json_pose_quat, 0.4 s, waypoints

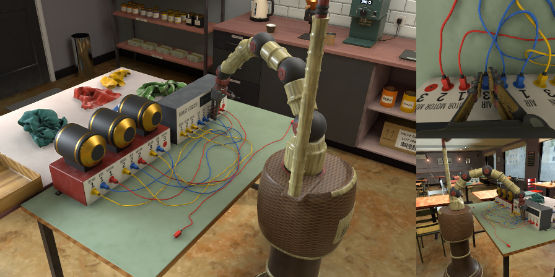R 719 -295 69, 18 3 -98, -9 100 1, 13. Base. Camera -508 1332 1135, 53 -68 -51, -78 -62 1
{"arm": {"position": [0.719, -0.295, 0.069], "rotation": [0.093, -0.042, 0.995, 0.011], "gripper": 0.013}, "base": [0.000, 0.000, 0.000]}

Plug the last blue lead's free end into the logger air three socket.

{"arm": {"position": [0.738, -0.295, 0.074], "rotation": [0.110, -0.041, 0.993, 0.006], "gripper": 0.000}}
